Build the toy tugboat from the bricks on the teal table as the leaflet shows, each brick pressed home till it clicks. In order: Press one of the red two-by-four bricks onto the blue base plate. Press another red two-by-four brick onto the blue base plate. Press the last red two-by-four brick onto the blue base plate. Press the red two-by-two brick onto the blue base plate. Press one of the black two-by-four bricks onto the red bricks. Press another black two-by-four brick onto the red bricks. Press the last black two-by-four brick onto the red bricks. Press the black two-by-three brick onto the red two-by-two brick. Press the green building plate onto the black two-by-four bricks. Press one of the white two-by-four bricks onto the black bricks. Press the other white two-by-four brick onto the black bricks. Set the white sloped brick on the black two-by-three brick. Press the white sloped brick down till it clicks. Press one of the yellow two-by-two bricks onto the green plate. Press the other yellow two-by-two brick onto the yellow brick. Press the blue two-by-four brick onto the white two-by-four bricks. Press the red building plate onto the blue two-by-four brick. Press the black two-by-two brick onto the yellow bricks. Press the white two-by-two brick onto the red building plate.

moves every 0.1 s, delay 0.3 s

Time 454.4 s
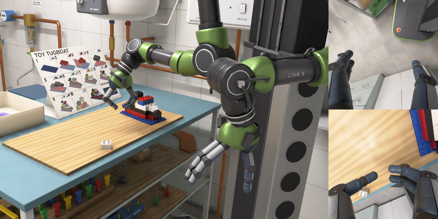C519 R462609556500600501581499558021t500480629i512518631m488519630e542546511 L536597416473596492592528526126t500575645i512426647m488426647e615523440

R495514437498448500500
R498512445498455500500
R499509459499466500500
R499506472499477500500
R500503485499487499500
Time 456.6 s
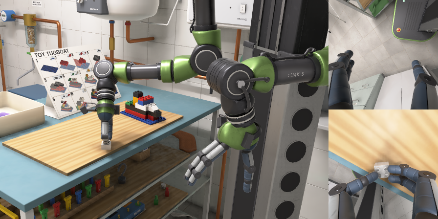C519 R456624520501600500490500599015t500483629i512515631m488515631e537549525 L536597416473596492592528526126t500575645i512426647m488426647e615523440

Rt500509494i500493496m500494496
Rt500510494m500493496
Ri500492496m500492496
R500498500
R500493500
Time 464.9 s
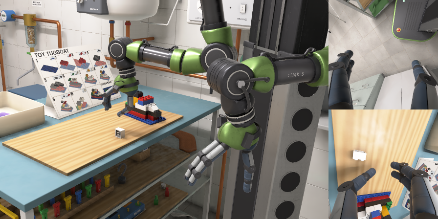C519 R458606552460591515409459510033t500474645i512525647m488525647e546546519 L536597416473596492592528526126t500575645i512426647m488426647e615523440

R509504488512454486500
R507502493507471491500
hold
hold
hold
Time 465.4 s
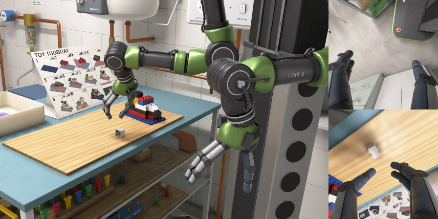C519 R461608547470595509421481441033t500474645i512525647m488525647e549546525 L536597416473596492592528526126t500575645i512426647m488426647e615523440

hold
hold
R500496500e499496500 L500496500e500496500
R500489500e499489500 L500489500e500489500
R500480500e499481500 L500480500e500480500
R500472500e500475500 L500472500e501475500
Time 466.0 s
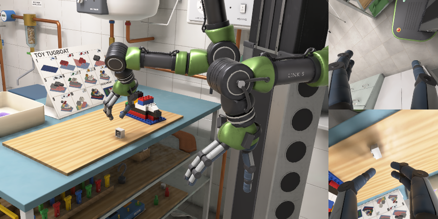C519 R461608546471595509423482438033t500474645i512525647m488525647e550545525 L536597416473596492592528526126t500575645i512426647m488426647e615523440

R500468499e500473500 L500468500e501472500
R500468499e500473500 L500467500e501472500
R500470500e499473500 L500470500e500473500
R500473500e499473500 L500473500e500473500
R500473500e499473500 L500473500e500473500
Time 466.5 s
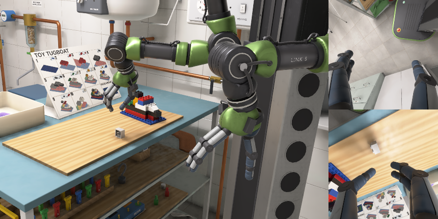C519 R461598546471595509423482438033t500474645i512525647m488525647e550536525 L536586416473596492592528526126t500575645i512426647m488426647e616513440

R500474500e499473500 L500474500e500473500
R500474500e499473500 L500474500e500473500
R500475500e499473500 L500475500e499473500
R500480500e499474500 L500480500e499475500
Re499482500 Le499483500
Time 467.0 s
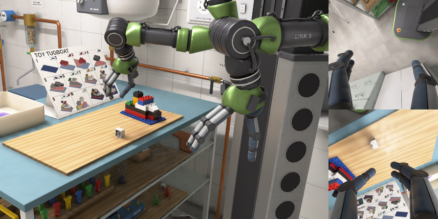C519 R461586546471595509423482438033t500474645i512525647m488525647e550525525 L536575416473596492592528526126t500575645i512426647m488426647e616502440

hold
hold
hold
hold
R501504500499502499500t500494500i500506500m500506500
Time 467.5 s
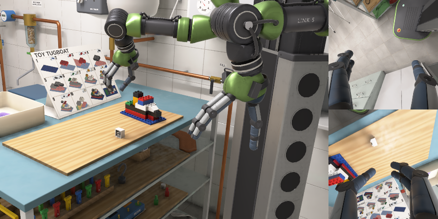C519 R461582546471595509423482438033t500474645i512525647m488525647e549519525 L536571416473596492592528526126t500575645i512426647m488426647e615496440

R502510500496504498500
R504517500493508496500
R506523500491510495500
R507527500489512494500
R508529500488513493500
R508530499486515493500
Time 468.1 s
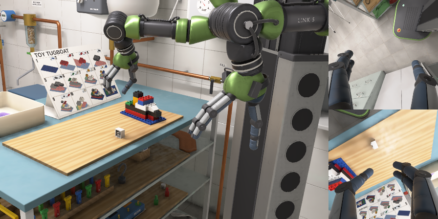C519 R462586546474597505419481445045t500469645i512530647m488530647e547519524 L536570416473596492592528526126t500575645i512426647m488426647e615496440

R508529499486516493500
R508530498484517493500
R508530498483519494500
R508530497481522494500
R507529496479524494500
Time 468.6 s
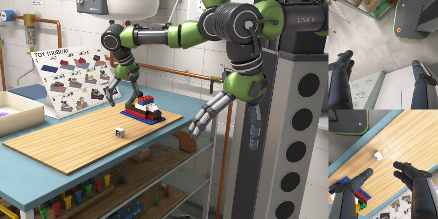C519 R466599546482598490408480467045t500468645i512530647m488531647e540521522 L536570416473596492592528526126t500575645i512426647m488426647e615496440

R506528496476527494500
R504526496474530494500
R501522498472533495500
R498518499471535496500
R496512502472535498500
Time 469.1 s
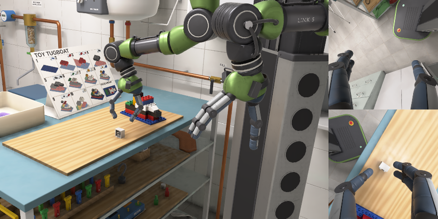C519 R469611543482592467402483506045t500468645i512530647m488531647e529522522 L536570416473596492592528526126t500575645i512426647m488426647e615496440

R494507504474533499500
R494503505480527500500
R495501505486519501500
R497500503492511500500 L500500499
hold
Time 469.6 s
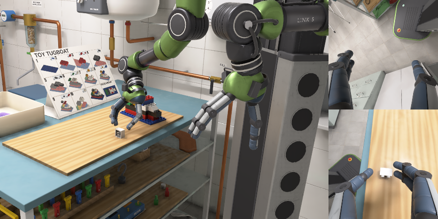C519 R466615544463576447416497554045t500468645i512530647m488531647e519523530 L536570416473596492592528526126t500575645i512426647m488426647e615496440

hold
hold
hold
hold
hold
R501503499
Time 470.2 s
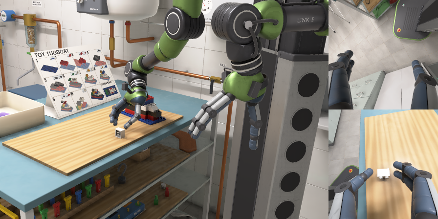C519 R466615544457572445422501562045t500468645i512530647m488531647e518523532 L536570416473596492592528526126t500575645i512426647m488426647e615496440

R501507499
R501513500
R500517500500500501500
R500517500
R500515500
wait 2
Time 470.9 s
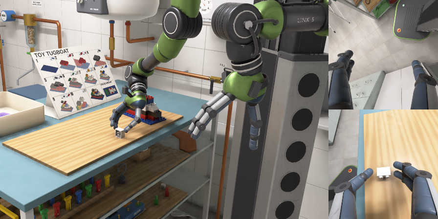C519 R466620544457571445422500562045t500468645i512530647m488531647e515522536 L536570416473596492592528526126t500575645i512426647m488426647e615496440

R501501499
hold
Rt500504500i500495500m500496500
Rt500505500i500494500m500495500
R500500500t500505500m500495500
